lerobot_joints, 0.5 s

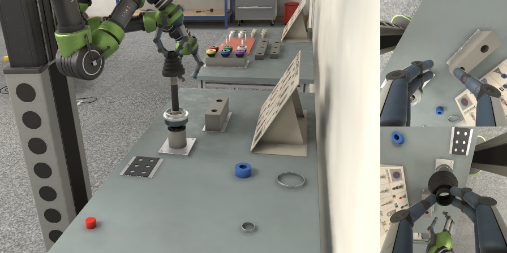R joints -60 -1 129 -34 -102 -136, 316 64 360, 0 0 -100, -100 -2 0, 23, tips 0 -20 145, 12 20 146, -12 20 146. L joints 2 -28 125 -18 -61 -152, 344 259 211, 0 0 -100, 90 45 0, 36, tips 0 27 145, 12 -26 147, -12 -26 147. Torso joints 837. Base. Camera 523 -1303 706, -11 91 -41, 99 9 -5
{"right_j1.pos": -59.9, "right_j2.pos": -0.8, "right_j3.pos": 128.6, "right_j4.pos": -34.1, "right_j5.pos": -101.6, "right_j6.pos": -136.5, "right_grip.pos": 18, "right_thumb_x.pos": 0.0, "right_thumb_y.pos": -20.2, "right_thumb_z.pos": 144.9, "right_index_x.pos": 11.5, "right_index_y.pos": 19.9, "right_index_z.pos": 146.4, "right_middle_x.pos": -11.5, "right_middle_y.pos": 19.8, "right_middle_z.pos": 146.3, "left_j1.pos": 2.1, "left_j2.pos": -28.4, "left_j3.pos": 125.4, "left_j4.pos": -17.5, "left_j5.pos": -60.7, "left_j6.pos": -151.9, "left_grip.pos": 28, "left_thumb_x.pos": 0.0, "left_thumb_y.pos": 26.6, "left_thumb_z.pos": 145.5, "left_index_x.pos": 11.5, "left_index_y.pos": -26.2, "left_index_z.pos": 146.6, "left_middle_x.pos": -11.5, "left_middle_y.pos": -25.8, "left_middle_z.pos": 146.7, "t1.pos": 836.6, "forward.pos": 0.0, "left.pos": 0.0, "turn_left.pos": 0.0}

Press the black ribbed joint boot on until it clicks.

{"right_j1.pos": -57.8, "right_j2.pos": -4.6, "right_j3.pos": 121.2, "right_j4.pos": -30.0, "right_j5.pos": -93.0, "right_j6.pos": -131.4, "right_grip.pos": 6, "right_thumb_x.pos": 0.0, "right_thumb_y.pos": -15.8, "right_thumb_z.pos": 143.7, "right_index_x.pos": 11.5, "right_index_y.pos": 15.8, "right_index_z.pos": 145.3, "right_middle_x.pos": -11.5, "right_middle_y.pos": 15.8, "right_middle_z.pos": 145.3, "left_j1.pos": 2.1, "left_j2.pos": -28.4, "left_j3.pos": 125.4, "left_j4.pos": -17.5, "left_j5.pos": -60.6, "left_j6.pos": -151.9, "left_grip.pos": 28, "left_thumb_x.pos": 0.0, "left_thumb_y.pos": 26.5, "left_thumb_z.pos": 145.4, "left_index_x.pos": 11.5, "left_index_y.pos": -25.5, "left_index_z.pos": 146.8, "left_middle_x.pos": -11.5, "left_middle_y.pos": -25.9, "left_middle_z.pos": 146.7, "t1.pos": 836.6, "forward.pos": 0.2, "left.pos": 0.0, "turn_left.pos": 0.0}
